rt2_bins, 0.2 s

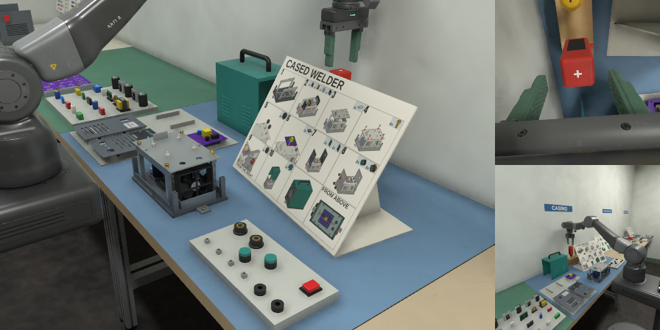R 793 -115 1054, 0 0 -100, -100 3 0, 68. Base. Camera -54 -946 1339, 51 74 -44, 82 -57 0

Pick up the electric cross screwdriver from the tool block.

0 128 128 108 128 127 128 96 128 128 128
